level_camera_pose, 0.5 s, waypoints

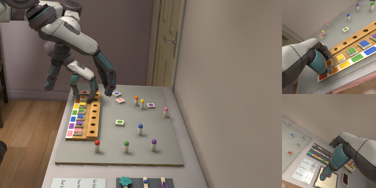R -126 333 704, 0 100 0, 100 0 7, 119, tips 21 -14 152, 30 130 154, 6 130 155. L -212 668 1300, 0 100 0, -100 0 -6, 28, tips 21 -33 153, 34 -82 154, 9 -81 154. Base. Camera 722, 3 44 90, 100 -8 0
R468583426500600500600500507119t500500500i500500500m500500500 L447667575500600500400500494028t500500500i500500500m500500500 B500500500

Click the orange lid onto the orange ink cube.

R469583426 L447671575500600500400500494011t506451478i497524492m498523489
